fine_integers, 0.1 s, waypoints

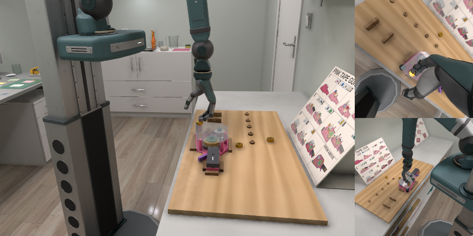R 373 110 121, -58 -15 -80, 77 20 -60, 52, tips 15 14 124, 24 80 126, 6 81 125. Base. Camera 771 -843 493, -41 84 -36, 90 43 -3
37311,11028,12106,-16263,-21047,7038,5208,1524,1359,12436,2386,8024,12572,594,8109,12534,0,0,0

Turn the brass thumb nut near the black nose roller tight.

38624,9439,12106,-4721,-28461,9520,5271,1536,1272,12438,2372,8091,12573,598,8116,12547,-3,0,-11
